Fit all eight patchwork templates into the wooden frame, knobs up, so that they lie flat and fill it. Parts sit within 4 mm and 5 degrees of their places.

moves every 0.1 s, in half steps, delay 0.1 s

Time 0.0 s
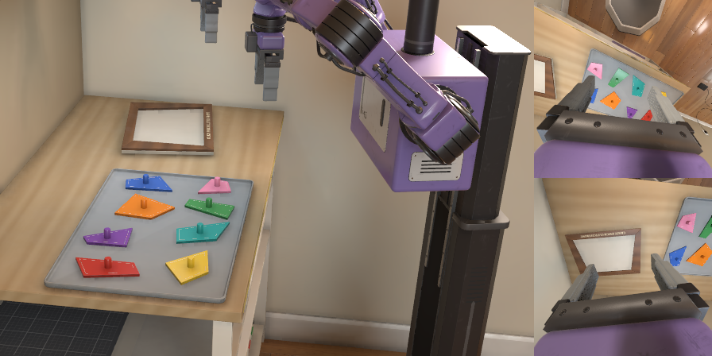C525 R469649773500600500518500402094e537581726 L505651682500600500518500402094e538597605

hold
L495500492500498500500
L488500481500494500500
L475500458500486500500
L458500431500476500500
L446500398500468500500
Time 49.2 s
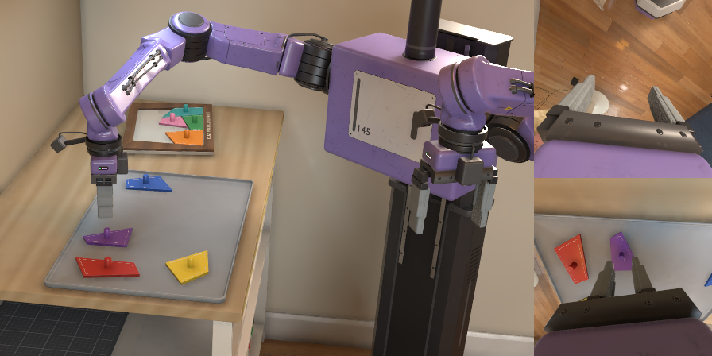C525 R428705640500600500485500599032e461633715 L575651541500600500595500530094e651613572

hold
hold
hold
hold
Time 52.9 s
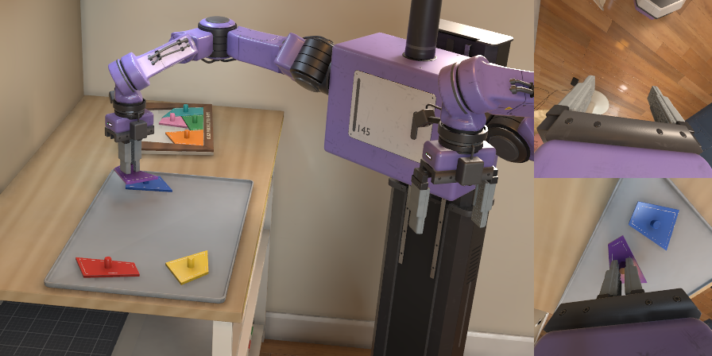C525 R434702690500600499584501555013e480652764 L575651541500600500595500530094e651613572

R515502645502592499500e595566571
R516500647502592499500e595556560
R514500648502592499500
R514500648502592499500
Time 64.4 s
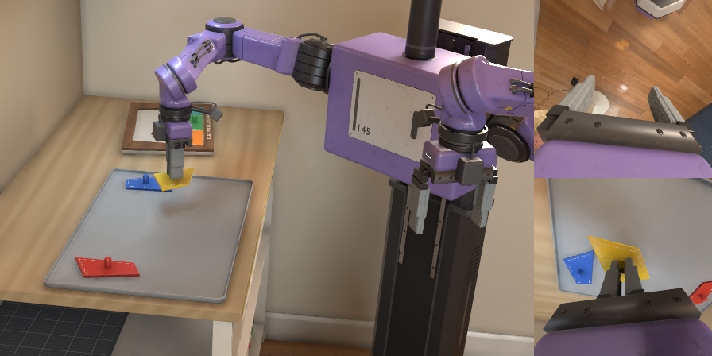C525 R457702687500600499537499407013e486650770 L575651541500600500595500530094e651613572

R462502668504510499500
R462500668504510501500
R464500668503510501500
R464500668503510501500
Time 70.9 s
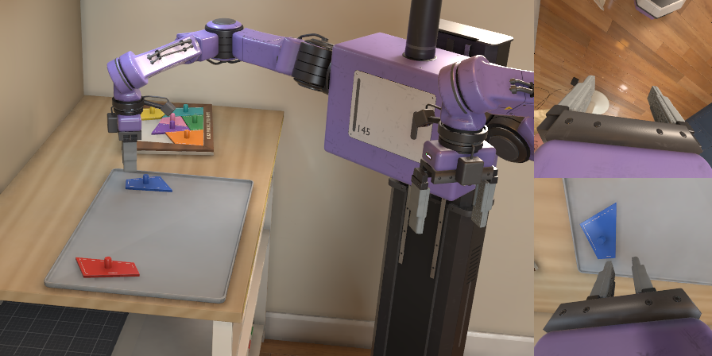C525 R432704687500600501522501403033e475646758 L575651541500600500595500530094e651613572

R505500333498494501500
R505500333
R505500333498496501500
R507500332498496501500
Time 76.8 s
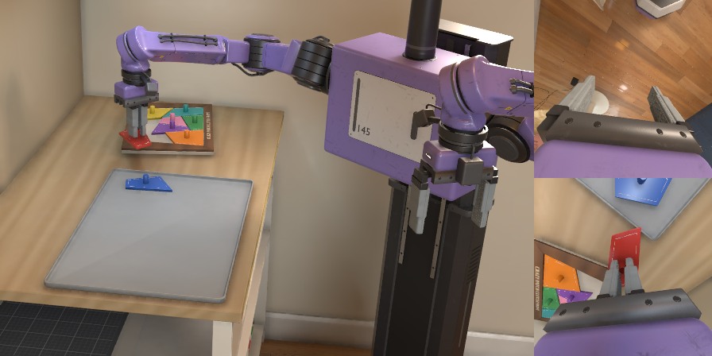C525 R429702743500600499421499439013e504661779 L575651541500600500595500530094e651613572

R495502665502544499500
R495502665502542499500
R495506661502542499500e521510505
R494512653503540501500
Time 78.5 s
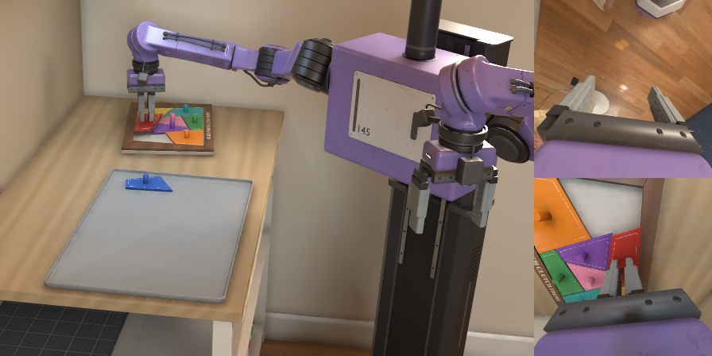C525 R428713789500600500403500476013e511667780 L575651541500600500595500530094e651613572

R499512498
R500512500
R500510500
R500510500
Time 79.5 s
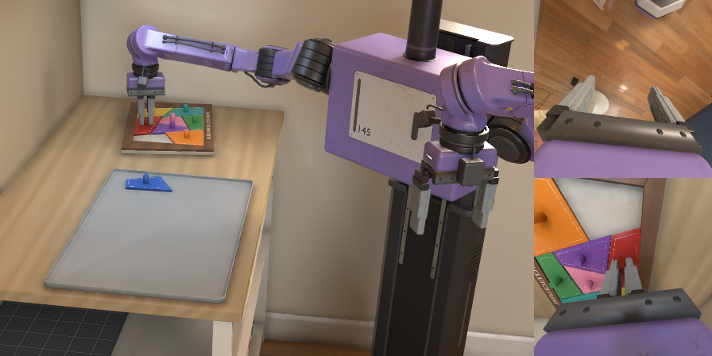C525 R428715789500600501403500477013e510668779 L575651540500600500595500530094e651613572

hold
hold
R499500498
R499506498
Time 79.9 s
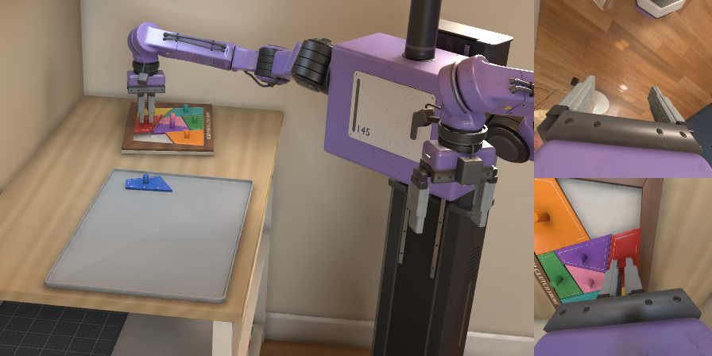C525 R428713789500600497403499477013e511667780 L575651541500600500595500530094e651613572

R500512500
R500510500
R501510502
hold
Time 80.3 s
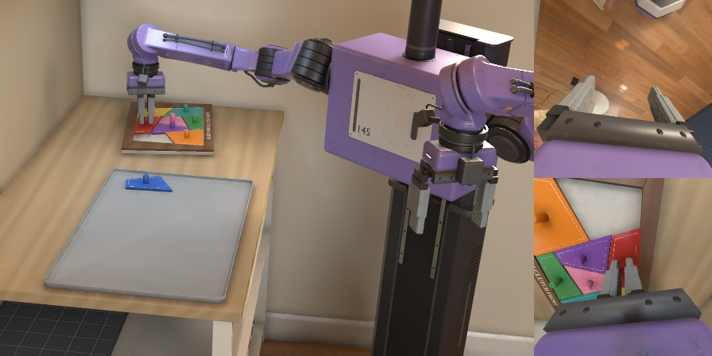C525 R428715789500600498403500476013e510667780 L575651540500600500595500530094e651613572

hold
hold
R500496500
R500488500
R500486500
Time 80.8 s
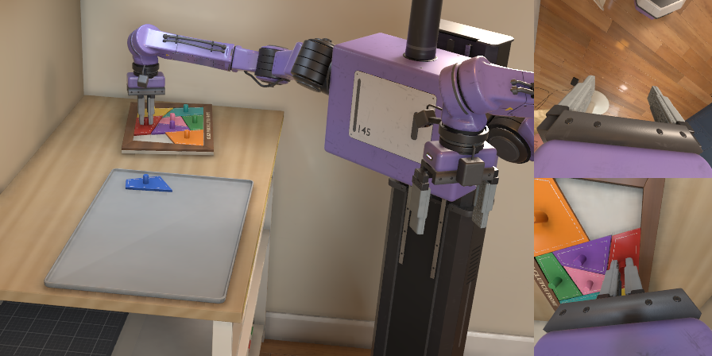C525 R428715789500600497403500477013e511667780 L575651540500600500595500530094e651613572

R500490500
R500500500e499508496
R500508500
R500512500
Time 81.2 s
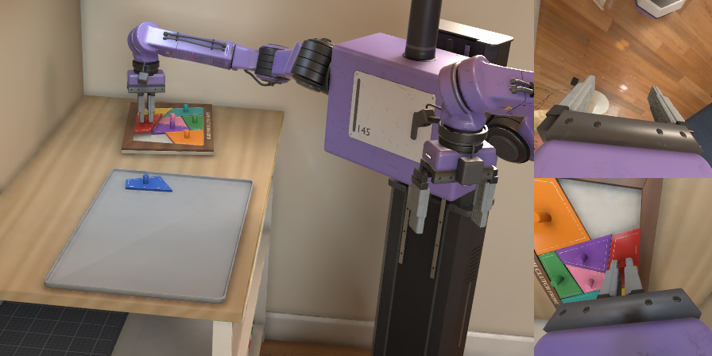C525 R428713789500600497403499477013e510668779 L575651540500600500595500530094e651613572

R500512500
R500508500
R500506500
hold
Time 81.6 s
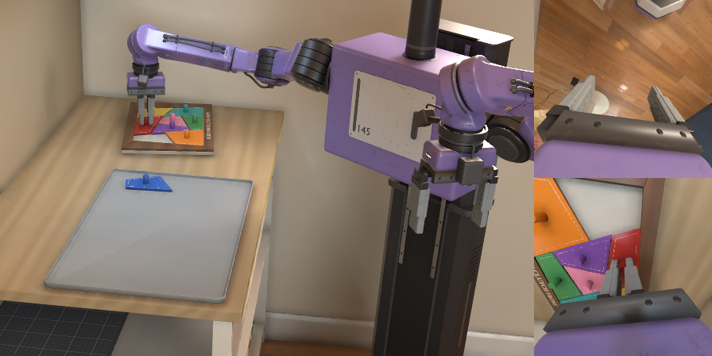C525 R428715789500600498403499476013e510668779 L575651540500600500595500530094e651613572

hold
R500502500
R500500500
hold
R501500497
R501502497
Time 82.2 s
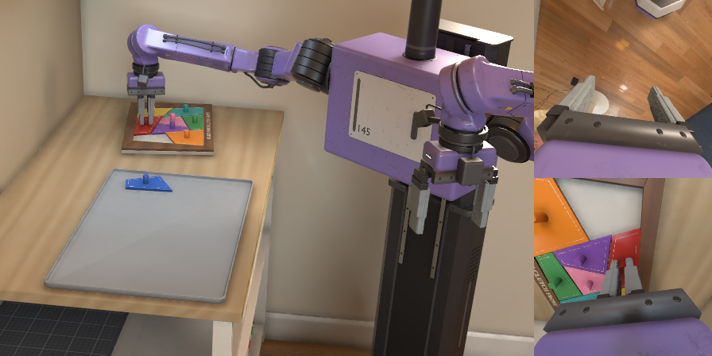C525 R428715789500600497403500477013e510668779 L575651541500600500595500530094e651613572

hold
R500504500
R500506500
hold
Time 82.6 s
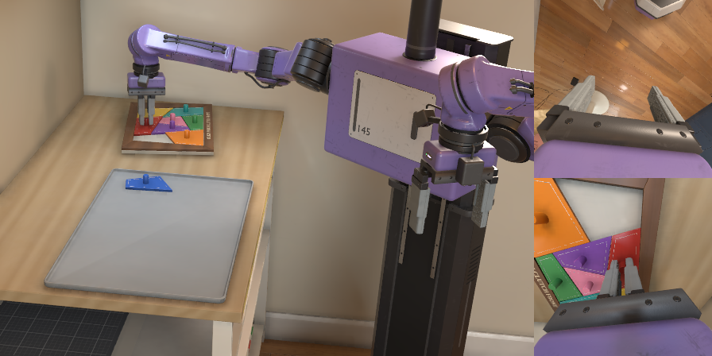C525 R428715788500600497403499477013e511668779 L575651541500600500595500530094e651613572

hold
hold
R500504500502500499519
hold
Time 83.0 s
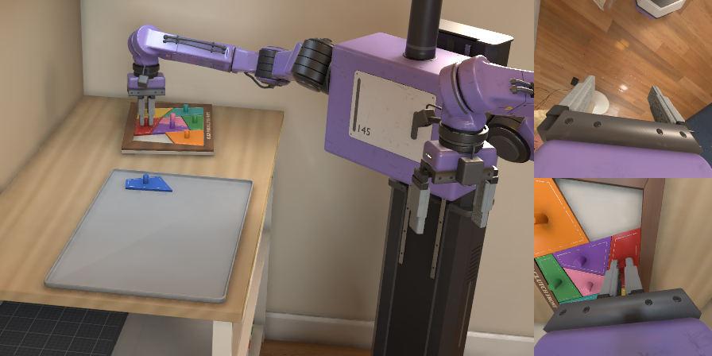C525 R428715788500600496403499477019e511668779 L575651541500600500595500530094e651613572

hold
hold
R500496500
R502480499
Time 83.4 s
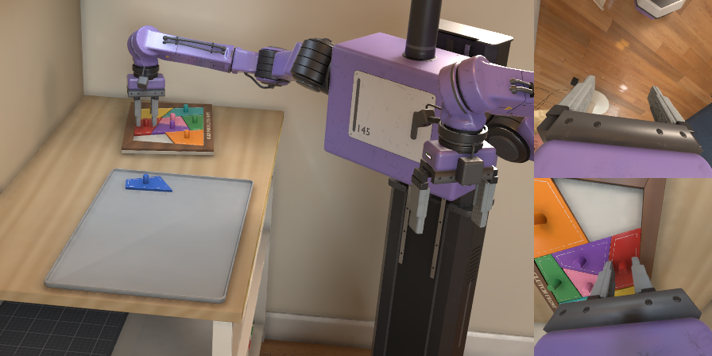C525 R428716788500600497403500477032e511668779 L575651541500600500595500530094e651613572

R502462493500498500500
R505446471500496500500
R508440444500492500500e507480508
R513450404500486500500e509486507
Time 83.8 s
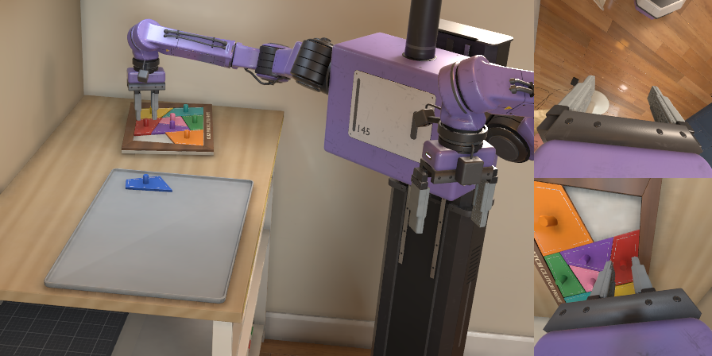C525 R428709785500600497403499475032e511665781 L575651541500600500595500530094e651613572

R517466375500482500500e508488506
R521482350502480499500e501488504
R524492339502478499500e492488501
R524498334500478500500e480486497
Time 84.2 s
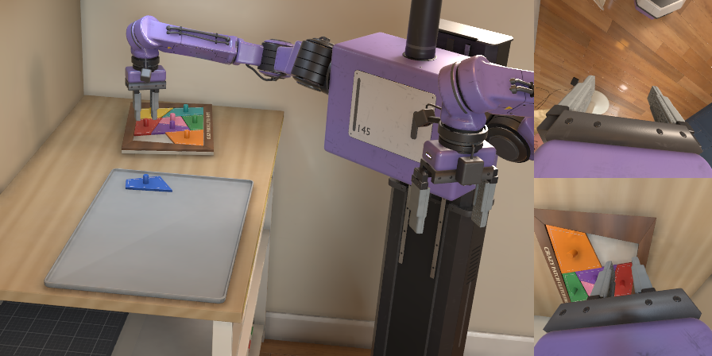C525 R431704763500600499406499465032e512663781 L575651541500600500595500530094e651613572

R526500334500478500500e468484492
R526500332500478500500e456480488
R526502332499478498500e443478482
R524502334499478498500
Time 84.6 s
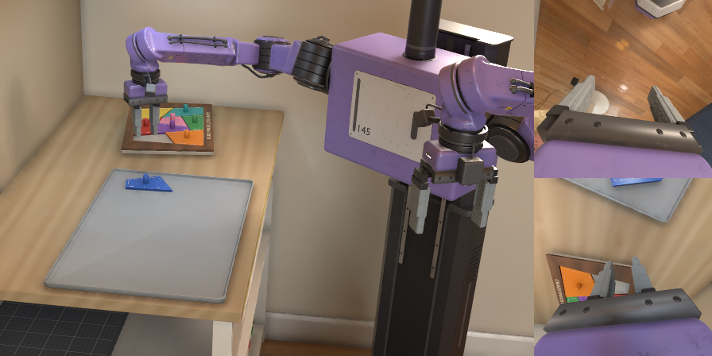C525 R435704736500600500411500453032e506660780 L575651541500600500595500530094e651613572

R523504341499478498500
R522506359500480500500
R519512379500484500500
R514522414498488501500
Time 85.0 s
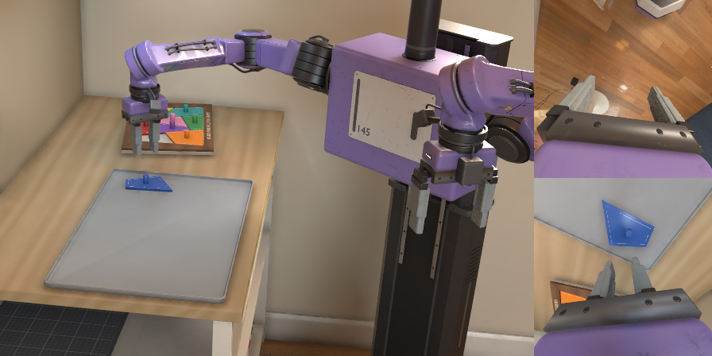C525 R438705712500600501417501444032e494655774 L575651540500600500595500530094e651613572

R507530447498492501500
R502526476
R501516491
hold
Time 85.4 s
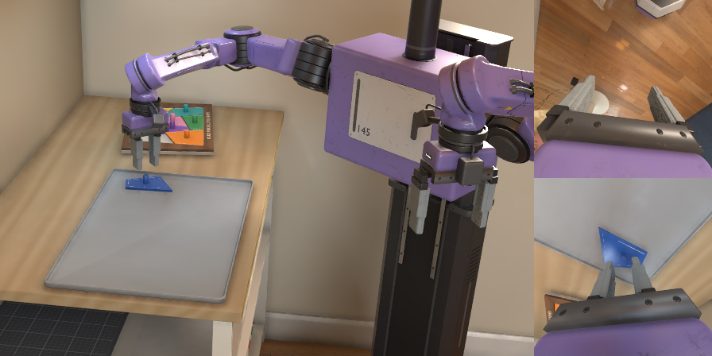C525 R439709706500600500419500441032e490654772 L575651541500600500595500530094e651613572

hold
hold
R499514498
R499526498
R499538498
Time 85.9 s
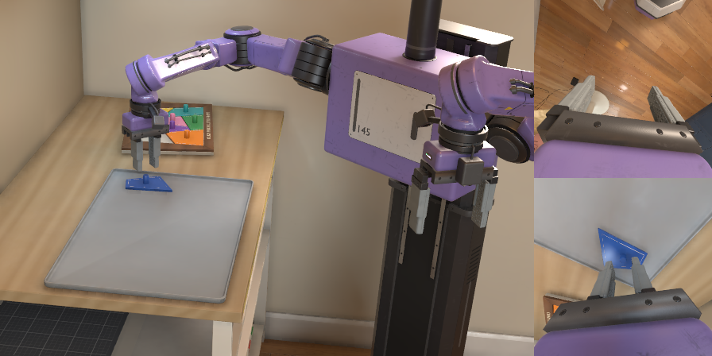C525 R439710705500600500419500441032e490654772 L575651541500600500595500530094e651613572

R500540500
R500534500
R500524500
R500516500
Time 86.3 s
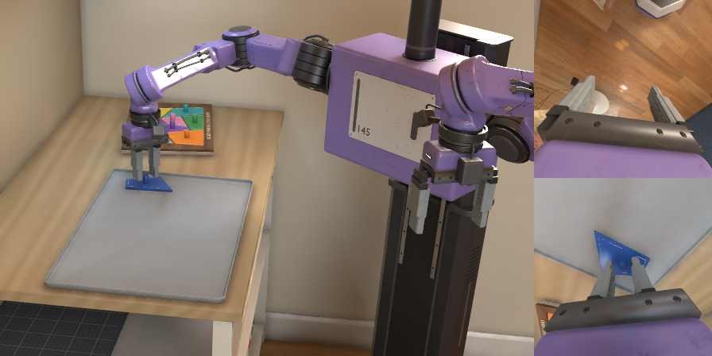C525 R439716705500600500419500441032e490654772 L575651541500600500595500530094e651613572

hold
hold
hold
R500500500500500500476
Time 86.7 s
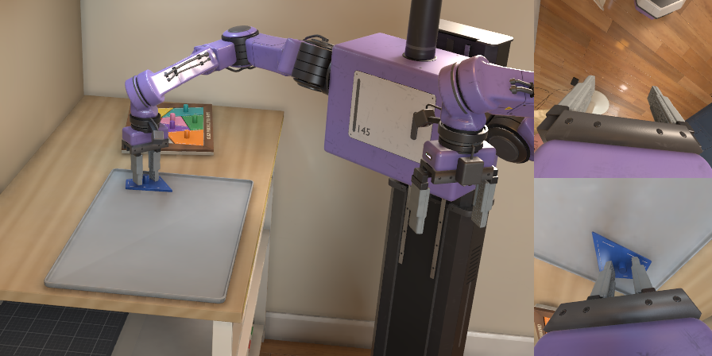C525 R439718705500600500419500441032e490654772 L575651541500600500595500530094e651613572

hold
hold
hold
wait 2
R501482502
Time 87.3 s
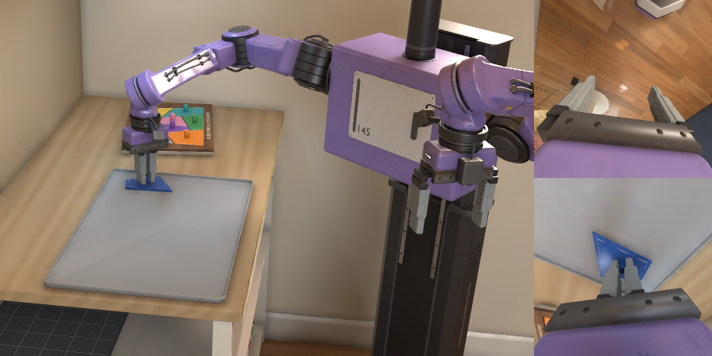C525 R439718705500600500419500441013e490654772 L575651541500600500595500530094e651613572

R501460504
R500436517
R497424539
R493430577500502500500
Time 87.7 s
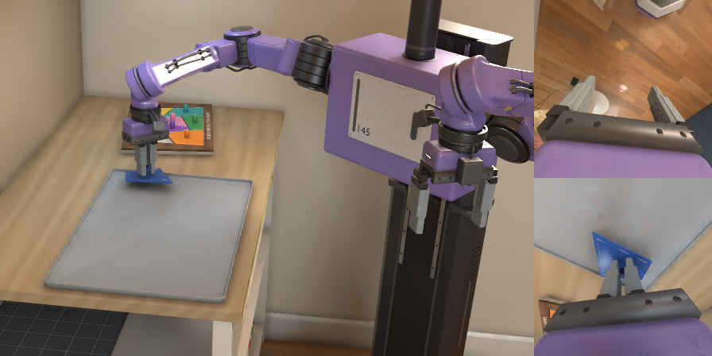C525 R439709707500600499419499441013e492654773 L575651540500600500595500530094e651613572

R491444613e563528533
R489466644e577534537
R488484659502502499500e580534533
R487496668e575532527
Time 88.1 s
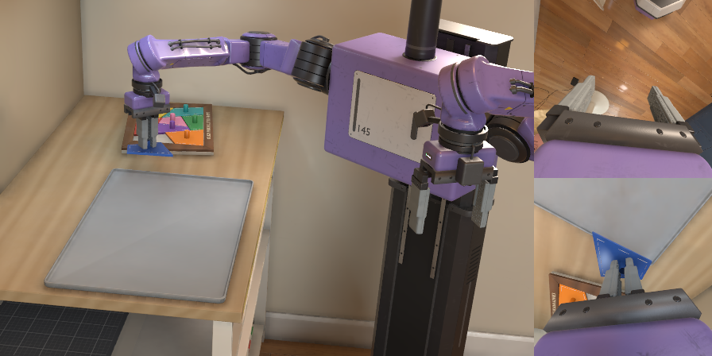C525 R437702728500600499419499442013e503659779 L575651541500600500595500530094e651613572

R487500668502504499500e566530519
R488506665e555530512
R489514656e544530506
R490530635502502499500e532532499
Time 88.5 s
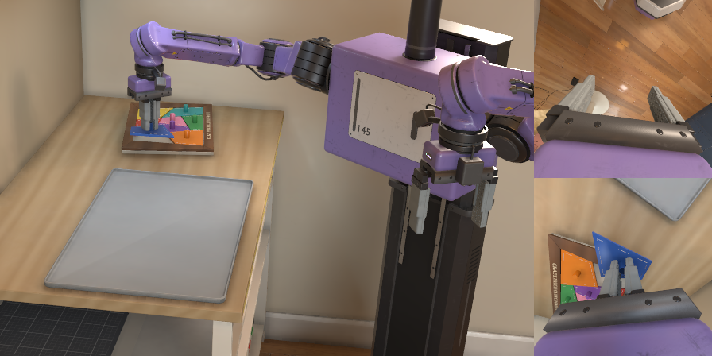C525 R435702754500600499418499443013e513664781 L575651541500600500595500530094e651613572

R493544606e521534495
R497554569e514534493
R498554537e510530492
R499540515
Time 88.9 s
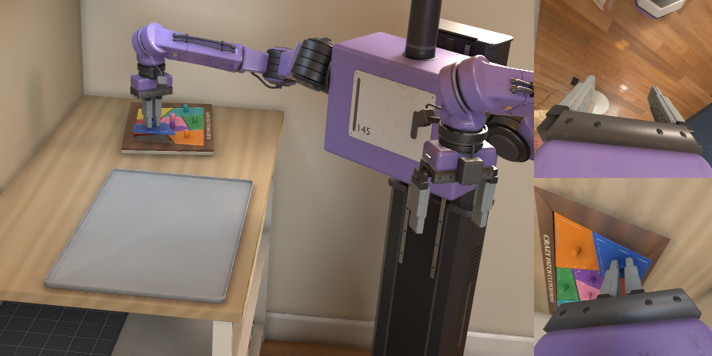C525 R434710768500600500417500444013e516670780 L575651541500600500595500530094e651613572

hold
hold
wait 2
R500502500
R500506500
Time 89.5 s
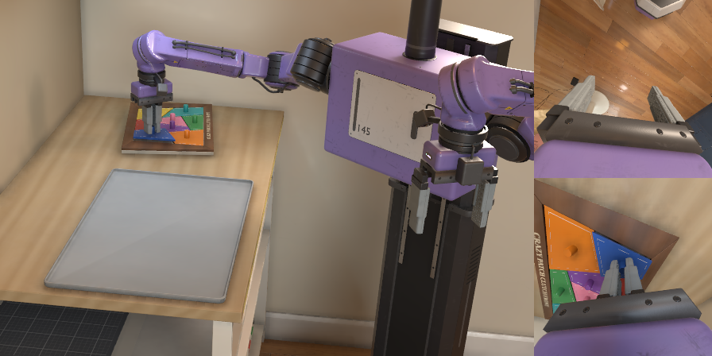C525 R434713769500600500417500444013e516671780 L575651541500600500595500530094e651613572

R500510500
R500512500
R500512500
R500510500
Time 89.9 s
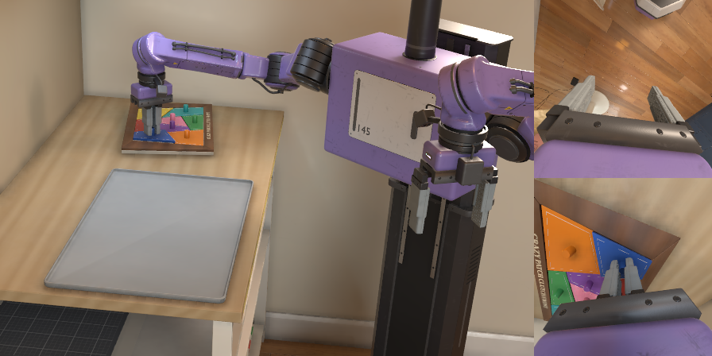C525 R434714769500600500417500444013e516672780 L575651541500600500595500530094e651613572

R500508500
hold
hold
R499502498
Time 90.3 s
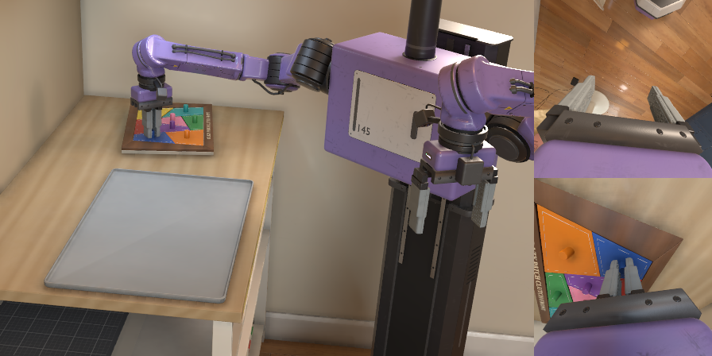C525 R434716769500600500417500444013e517672780 L575651541500600500595500530094e651613572

hold
hold
R500502500
hold
R500502500500500500519
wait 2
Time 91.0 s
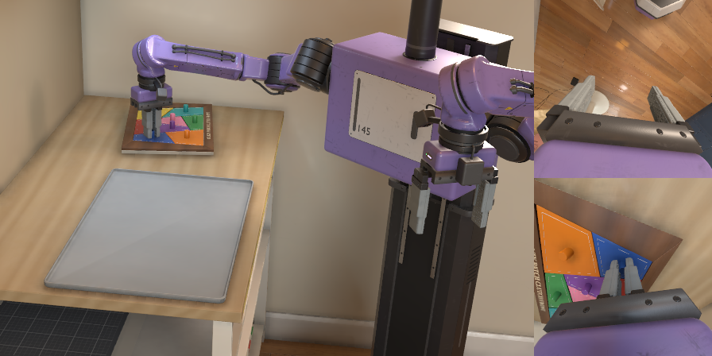C525 R434716769500600500417500444032e517672780 L575651541500600500595500530094e651613572

hold
R500488500
R500470500
R500442500e494480506
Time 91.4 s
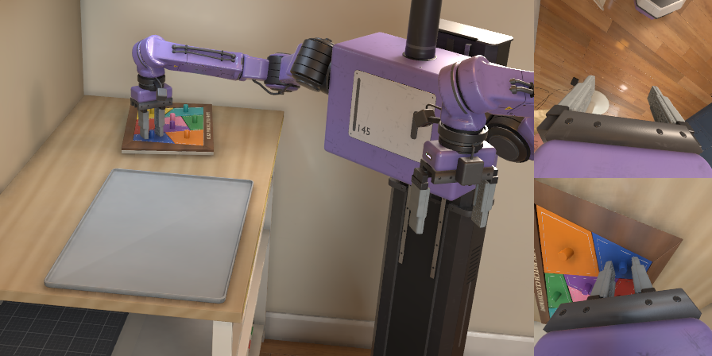C525 R434714769500600500417500444032e516671780 L575651541500600500595500530094e651613572

R500418500
R500396500
R498384501
R497388503e481436511
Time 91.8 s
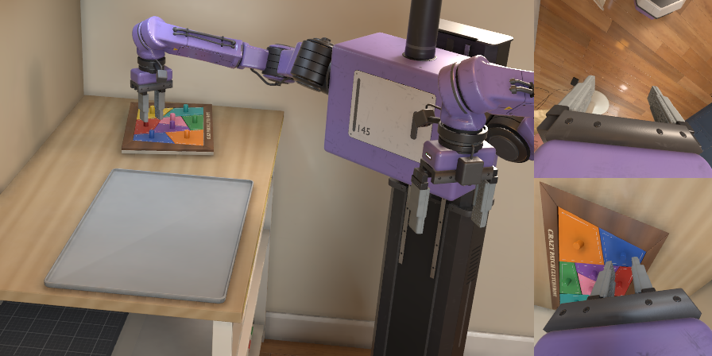C525 R434699769500600500417500444032e515664782 L575651541500600500595500530094e651613572

R493404505e479448505
R491432505e484466502
hold
hold
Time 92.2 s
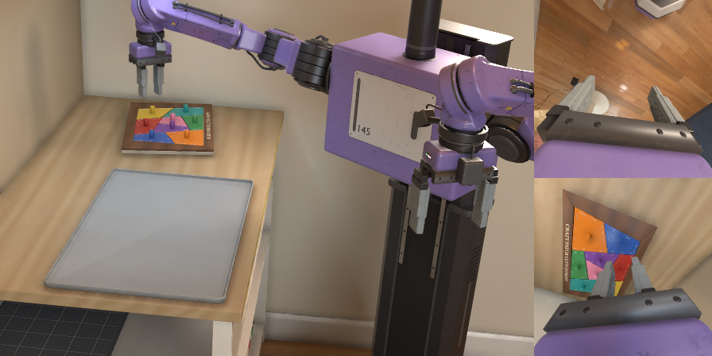C525 R433686769500600500417500444032e512657783 L575651541500600500595500530094e651613572

hold
hold
hold
hold
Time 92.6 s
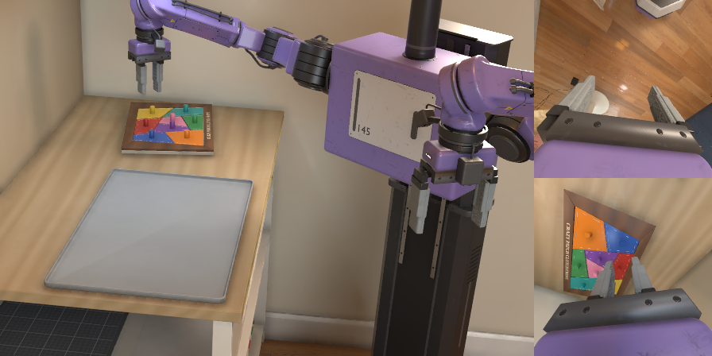C525 R433686770500600500417500444032e512657783 L575651541500600500595500530094e651613572

hold
hold
hold
hold
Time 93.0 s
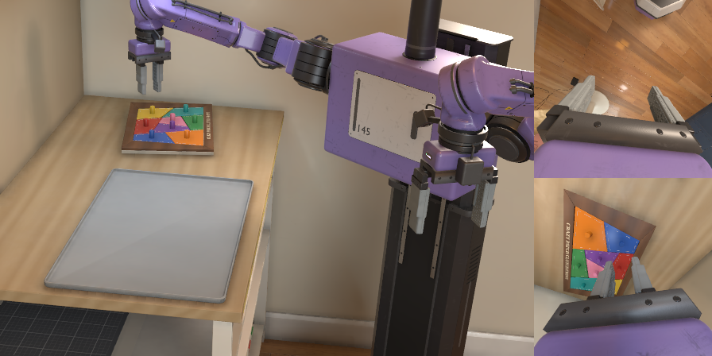C525 R433686770500600500417500444032e512657783 L575651541500600500595500530094e651613572

hold
hold
hold
hold
hold
hold
hold
R500498500
done
